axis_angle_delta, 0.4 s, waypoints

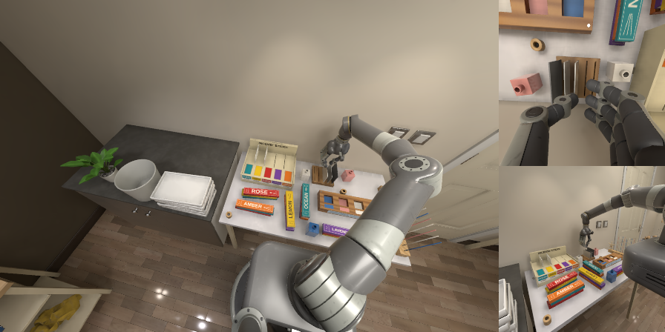R 740 -154 163, 0 1 -100, -1 100 1, 11, tips 0 -18 176, 30 16 178, 0 17 178, -30 17 178. Base. Camera 13 173 950, 59 14 -79, 22 -97 0

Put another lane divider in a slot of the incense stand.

position: 0.1 -1.0 -1.3; rotation: -0.87 -0.48 -0.03 0.3; gripper: 1.1; thumb: 0.0 0.0 0.0; index: 0.0 -0.1 0.0; middle: 0.0 0.0 0.0; ring: 0.0 0.0 0.0
base: 0.0 0.0 0.0
